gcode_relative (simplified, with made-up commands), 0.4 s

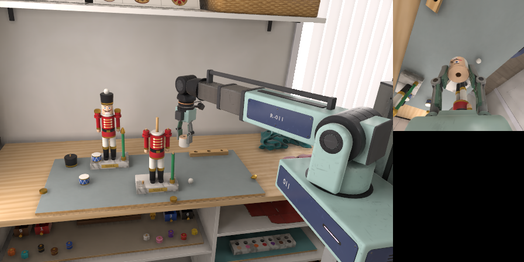R 332 -579 170, 0 0 -100, -61 80 0, 43. Base. Camera 585 594 705, -23 -89 -38, -97 23 6

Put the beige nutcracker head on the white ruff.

G91 G1 X15.3 Y11.4 Z43.1 A-0.1 B0.1 C-34.5 S33.2
